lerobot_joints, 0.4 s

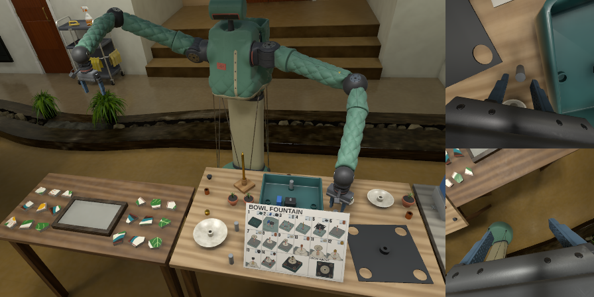R joints -23 119 23 99 115 -83 19, 700 -575 543, 0 0 -100, 0 -100 0, 110. L joints 81 71 -108 74 -85 64 -18, 739 756 85, 0 0 -100, -35 -94 0, 44. Torso joints 810. Base. Camera 1815 702 1263, -71 -34 -62, -37 92 -9
{"right_j1.pos": -23.1, "right_j2.pos": 118.7, "right_j3.pos": 23.2, "right_j4.pos": 99.4, "right_j5.pos": 115.5, "right_j6.pos": -83.1, "right_j7.pos": 19.3, "right_grip.pos": 100, "left_j1.pos": 81.0, "left_j2.pos": 70.6, "left_j3.pos": -107.6, "left_j4.pos": 73.9, "left_j5.pos": -85.3, "left_j6.pos": 63.6, "left_j7.pos": -17.6, "left_grip.pos": 40, "t1.pos": 810.1, "forward.pos": 0.0, "left.pos": 0.0, "turn_left.pos": 0.0}

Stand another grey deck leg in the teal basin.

{"right_j1.pos": -23.1, "right_j2.pos": 118.7, "right_j3.pos": 23.2, "right_j4.pos": 99.4, "right_j5.pos": 115.5, "right_j6.pos": -83.1, "right_j7.pos": 19.4, "right_grip.pos": 100, "left_j1.pos": 80.7, "left_j2.pos": 70.4, "left_j3.pos": -107.6, "left_j4.pos": 73.8, "left_j5.pos": -85.3, "left_j6.pos": 63.3, "left_j7.pos": -17.5, "left_grip.pos": 40, "t1.pos": 810.0, "forward.pos": 0.0, "left.pos": 0.0, "turn_left.pos": 0.0}
